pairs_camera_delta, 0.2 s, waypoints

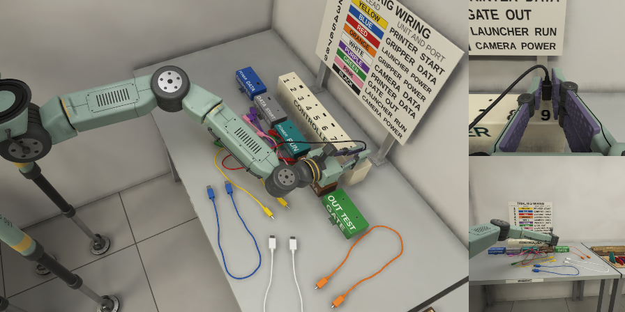R 335 -7 947, 90 -28 34, 43 74 -52, 13. Base. Camera 896, 0 -57 -82

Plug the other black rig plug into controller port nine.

position x=+1 y=+2 z=+5 rotation rx=-0.7 ry=-1.4 rz=+1.1 grip=-13 | base forward=+0 left=+0 turn_left=+0.0
